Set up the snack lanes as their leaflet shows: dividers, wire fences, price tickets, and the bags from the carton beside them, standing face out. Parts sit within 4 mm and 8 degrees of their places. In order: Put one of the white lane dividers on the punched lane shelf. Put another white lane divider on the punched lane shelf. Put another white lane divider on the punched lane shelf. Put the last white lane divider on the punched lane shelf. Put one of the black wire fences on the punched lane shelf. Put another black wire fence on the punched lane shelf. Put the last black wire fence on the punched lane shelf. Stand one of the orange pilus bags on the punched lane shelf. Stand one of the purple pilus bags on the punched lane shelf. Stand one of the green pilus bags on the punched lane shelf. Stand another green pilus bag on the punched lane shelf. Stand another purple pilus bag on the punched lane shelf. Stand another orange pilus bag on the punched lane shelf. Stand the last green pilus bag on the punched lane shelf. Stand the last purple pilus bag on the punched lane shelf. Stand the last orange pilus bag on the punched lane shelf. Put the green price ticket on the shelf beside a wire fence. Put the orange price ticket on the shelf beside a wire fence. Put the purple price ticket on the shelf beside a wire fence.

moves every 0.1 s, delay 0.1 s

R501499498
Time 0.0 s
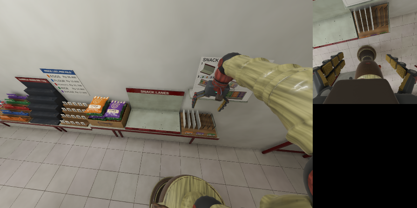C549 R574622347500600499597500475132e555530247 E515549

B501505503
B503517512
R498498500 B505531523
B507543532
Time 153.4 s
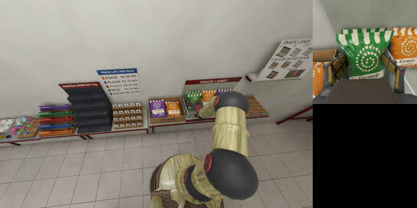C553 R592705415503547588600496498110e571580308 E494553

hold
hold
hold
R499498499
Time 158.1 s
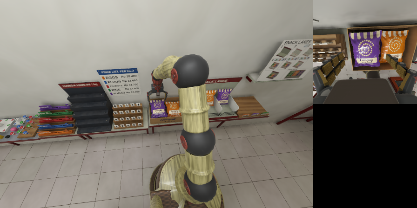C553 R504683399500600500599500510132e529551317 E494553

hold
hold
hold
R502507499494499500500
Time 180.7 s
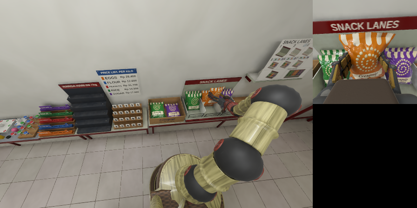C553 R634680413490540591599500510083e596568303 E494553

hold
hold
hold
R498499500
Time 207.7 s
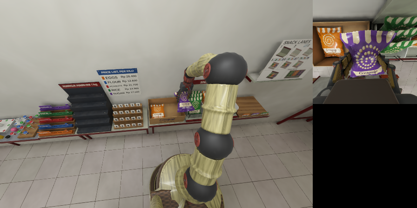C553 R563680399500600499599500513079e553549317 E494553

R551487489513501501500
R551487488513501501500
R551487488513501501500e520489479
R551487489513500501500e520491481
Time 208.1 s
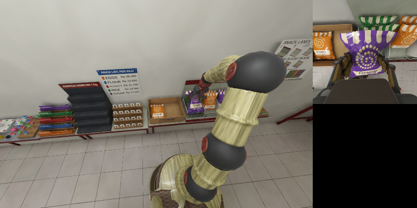C553 R585676395497598519599501512079e562543304 E494553

R551488491513500500500e520495484
R551491492513501500500e521499487
R552492495514501501500e524502491
R552494498515500501500e527506495
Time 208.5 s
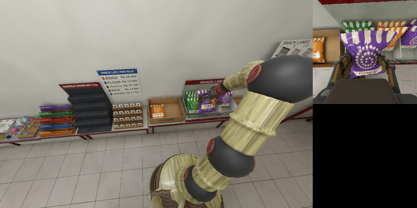C553 R608672392495592539599501511079e571540296 E494553

R552496501515500500500e529510499
R552497504515500500500e531513502
R551498506515500501500e534516505
R551499508515500501500e536520507
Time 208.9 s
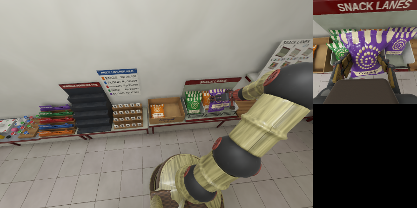C553 R631671394493581558599501511079e583543294 E494553

R551500509516500500500e538523507
R550500509516500500500
R550499509516500501500
R549499510516500501500
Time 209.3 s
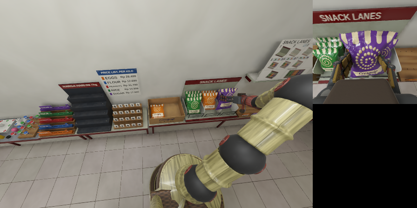C553 R653672398491566575599500511079e599552296 E494553

R548503511517501501500
R542507512517500501500
R527513514514500501500
R511517514511500501500
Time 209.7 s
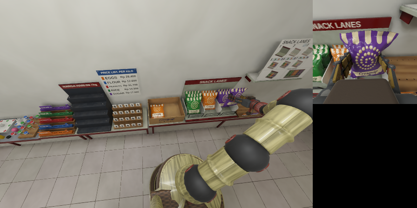C553 R674675403490547588599500511079e616568299 E494553

R499512509507500500500
hold
hold
hold
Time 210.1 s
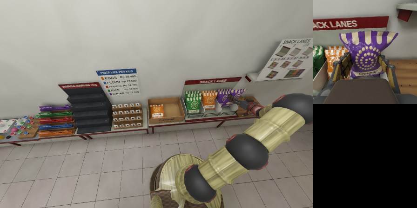C553 R675679406490539591599499511079e621576301 E494553

hold
hold
R498498500
R497497499
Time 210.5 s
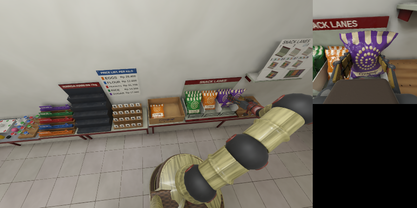C553 R675679406490539591599500511079e621576302 E494553

hold
hold
hold
hold
hold
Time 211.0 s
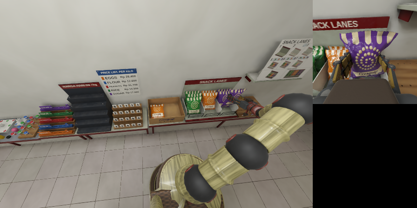C553 R675679406490539591599500511079e621576302 E494553

hold
R498511500501502500500
R498524502501504500500
R498533503501504500500
R499531503502504499500
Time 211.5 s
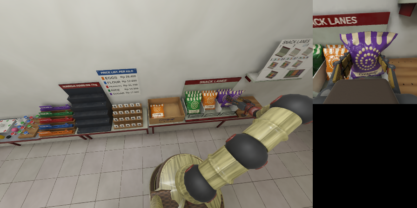C553 R675685407493539592600500508079e622579304 E494553

R498531501501503499500
R498526501
R498522502498501500500
R498517505496501500500
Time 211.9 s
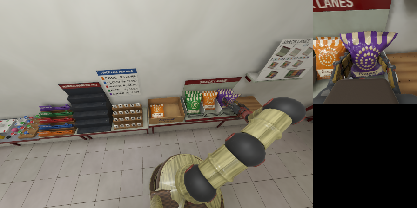C553 R674699408496538593600499504079e625589307 E494553

R498511508494500499500
R498506509492500499540
R498501505495501499540
R498499500498501500540
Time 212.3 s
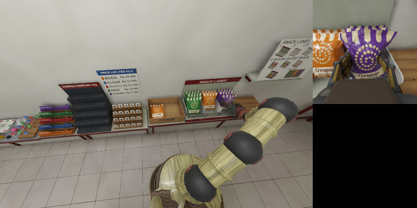C553 R674705412497545589600499504079e624591310 E494553

R499499498500500500540
R500498499500500500540
R499499499500500500538
hold
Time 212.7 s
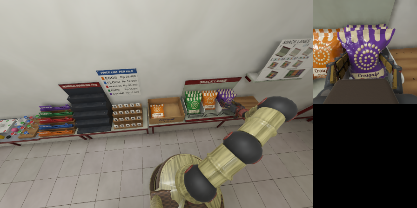C553 R674706412498547588600499504102e624591311 E494553

hold
hold
hold
hold
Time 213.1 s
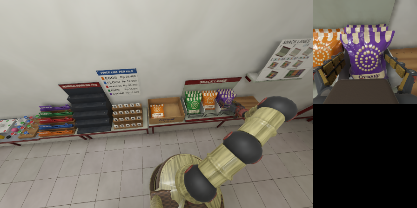C553 R674706412498547588600498504131e624591311 E494553

hold
hold
R499497499
R499496498
R499496497
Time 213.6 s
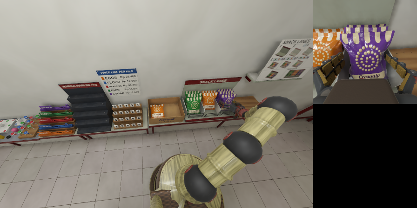C553 R674706412497547588600498504132e624591311 E494553

hold
hold
hold
R500498485
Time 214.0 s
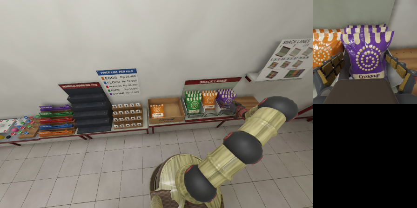C553 R674705412497547588600498504132e624590310 E494553

R501496471
R502485464
R499474464
R491465468498499500500
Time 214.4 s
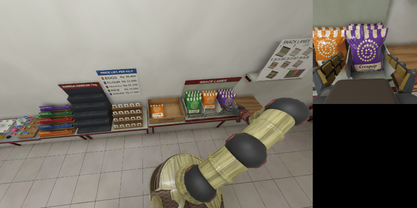C553 R674703402498547588600498503132e624586305 E494553

R480464474495499500500
R465471484492499500500
R452481491489498500500
R446486494488498500500
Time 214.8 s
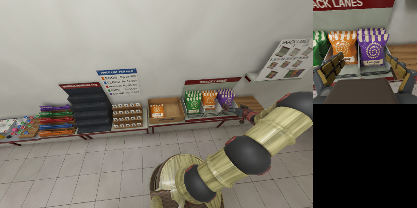C553 R664689391497554584600498504132e616569298 E494553

R446487494488498501500
R446487492488498501500
R447487492488498501500
R446487493488498501500
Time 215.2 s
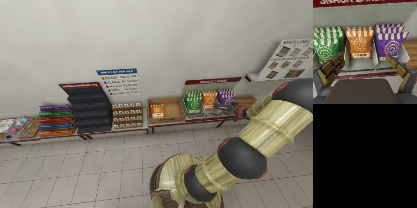C553 R642684388496568573600499506132e599555295 E494553

R446487494488498501500
R445486494488498500500
R446487493488498500500
R446487494488498501500
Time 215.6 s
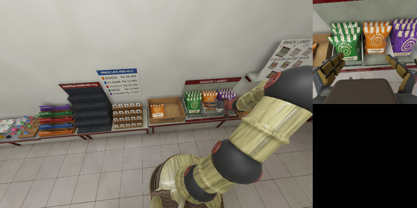C553 R619679385495580560600501508132e583544292 E494553

R445489495488498501500
R445492497488498500500
R444495500489499500500
R444498503490499500500
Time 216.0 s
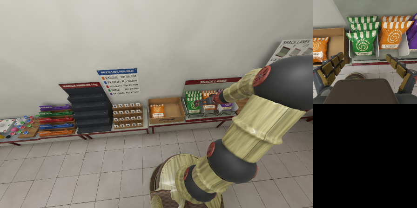C553 R596676383494589545600502510132e569537290 E494553

R444500504491499500500
R445503506492499500500
R446505508492499500500
R447507510492499500500
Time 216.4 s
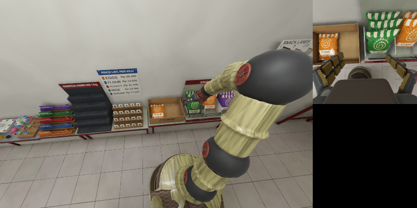C553 R573677385495594533599502510132e560535292 E494553

R447507511493500500500
R447508510493500500500
R447508509493499500500
R448508509493499500500
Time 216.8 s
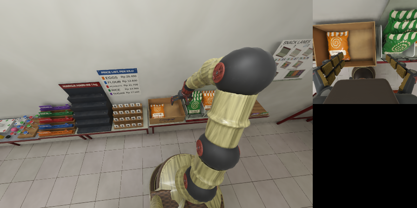C553 R550681390497598522599501510132e551538300 E494553

R448508510493500500500
R448508510493500500500
R449508509493499500500
R449508509493500500500
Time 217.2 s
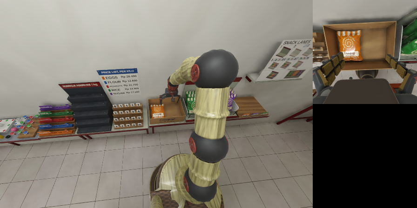C553 R530685394499599512599500510132e541544309 E494553

R451508509493500500500
R458507508494500501500
R469505506496500501500
R485501502
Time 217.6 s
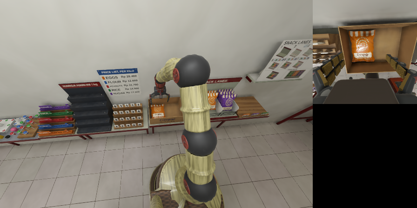C553 R508689398501600500599499510132e530552318 E494553

R497498500
hold
hold
hold
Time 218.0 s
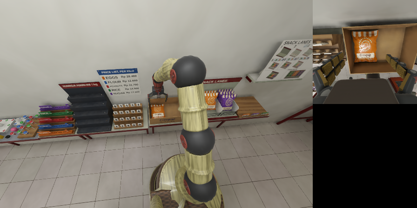C553 R505690399500600500599500510132e528554320 E494553

R500499499
R501499499
R502499499
hold
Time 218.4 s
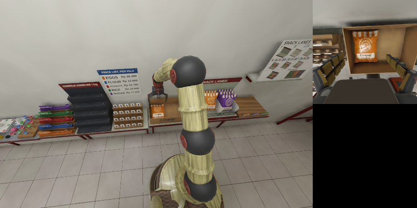C553 R505690399500600500599500510132e528554320 E494553

hold
hold
R502515500495500502500
R502533500490499504500
R503547501488499504500
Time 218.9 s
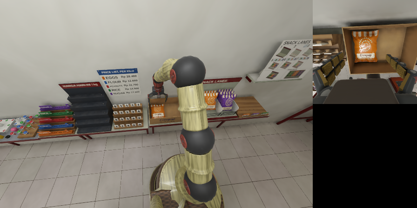C553 R505692400499600497599501510132e528556323 E494553

R502548502489500504500
R502544499492501503500
R502537498496500502500
R501533497
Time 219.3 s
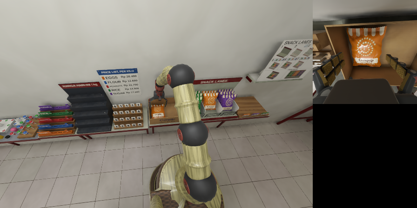C553 R506713399494598480599508510132e528573337 E494553

R501532498
R501530499
R501526500501500500487
R501514500501501498500
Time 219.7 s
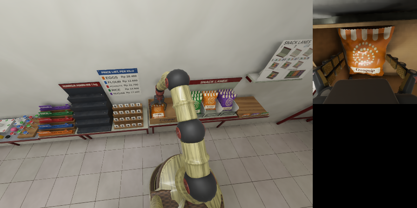C553 R506728399493598479599509510132e527583344 E494553

R501501499501500497490
R501495498501500496473
R501495498501500496460
R501496499501500497500
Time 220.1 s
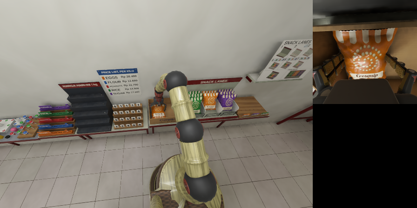C553 R506731399498598480599504510126e525585344 E494553

R501497499500500498500
R502497499500500499500
hold
hold
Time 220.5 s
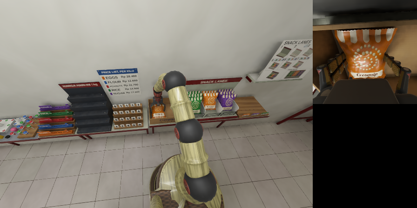C553 R506730399501598481600500510115e524584344 E494553

R501499499500500500490
R500499499500500500490
R500500499500500500490
R501500499500500500490
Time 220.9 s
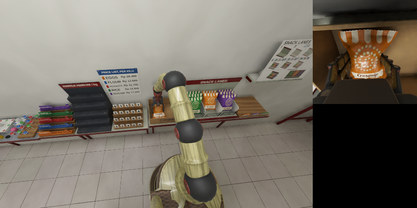C553 R506730400502598481600500510093e523584344 E494553

R501500498500500501490
R501499498500500501490
R501500499500500501490
R500501499500500501490
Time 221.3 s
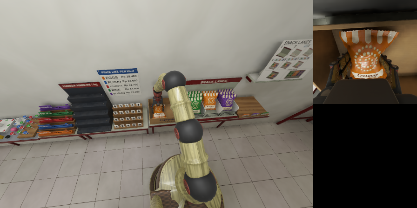C553 R506730399502598481600500510086e523584344 E494553

hold
hold
hold
hold
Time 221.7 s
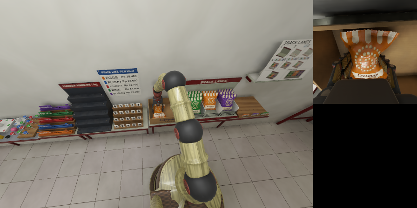C553 R506730400502598481600500510080e523584344 E494553

hold
R501501498500500501508
hold
hold
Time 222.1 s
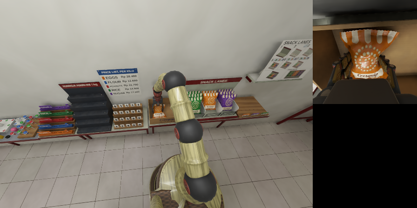C553 R506730400502598481600500509079e523584344 E494553

hold
hold
hold
R501486499
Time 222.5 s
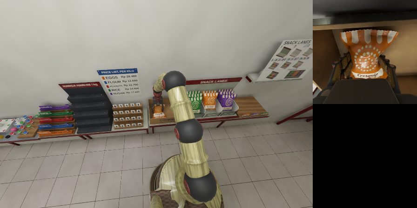C553 R506730400502598481600500509080e523584344 E494553

R501470499
R501457499
R501451498
R501449499
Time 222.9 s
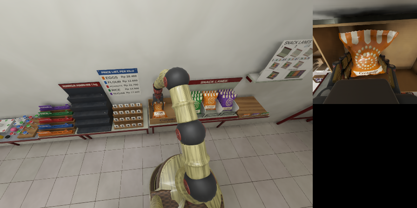C553 R506717399501598481600501510079e525577339 E494553

R501450500
R502451500
R505452499500500500500
R515455496503500501500
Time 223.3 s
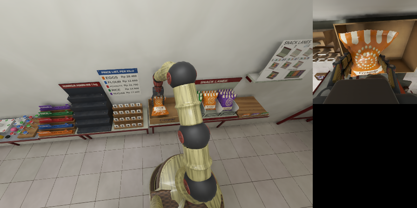C553 R506696399501598482600501510079e527565331 E494553

R527460493506500502500
R540470490509501504500
R548480489512501505500
R551486488513501504500
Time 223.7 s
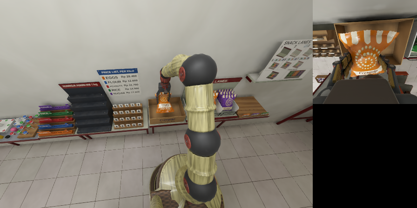C553 R519681396496600493599504509079e535552319 E494553

R550487488512501504500
R549487489512501504500
R550488489513501504500
R551487488513501504500
